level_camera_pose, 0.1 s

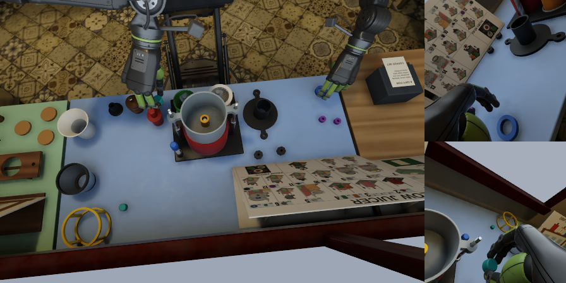R -150 504 269, -2 100 -3, -35 -3 -94, 15, tips 15 32 124, 24 62 125, 6 61 125, -10 42 56, -22 42 51. L 387 702 413, 2 100 -2, 43 1 90, 60, tips 15 -10 125, 24 -84 126, 6 -85 125, -10 -40 66, -21 -39 60. Base. Camera 1513, -2 96 29, 100 2 0
R463626317498600497465497406015t500500500i500500500m500500500r500500500l500500500 L597675353502600498543501590060t500500500i500500500m500500500r500500500l500500500 B500500500

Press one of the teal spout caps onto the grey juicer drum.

R472627325498600498459497409000t501518494i498491497m500491496l501499501 L597676353502600498543501590060
